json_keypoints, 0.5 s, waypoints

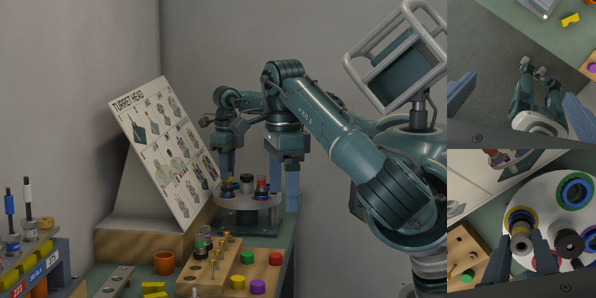R 501 -331 1149, 0 0 -100, -30 -95 0, 25. L 280 319 1293, -1 0 -100, 34 -94 0, 110. Base. Camera 152 1551 1670, 18 -96 -23, -98 -18 -1
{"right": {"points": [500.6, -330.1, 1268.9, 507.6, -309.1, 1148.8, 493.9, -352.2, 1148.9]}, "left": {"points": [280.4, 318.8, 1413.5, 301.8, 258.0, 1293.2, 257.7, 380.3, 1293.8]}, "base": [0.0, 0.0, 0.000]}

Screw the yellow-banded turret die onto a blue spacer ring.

{"right": {"points": [499.8, -329.7, 1269.8, 518.6, -328.0, 1150.0, 483.3, -331.6, 1149.7]}, "left": {"points": [280.2, 319.2, 1413.3, 301.6, 258.3, 1293.0, 257.5, 380.6, 1293.6]}}
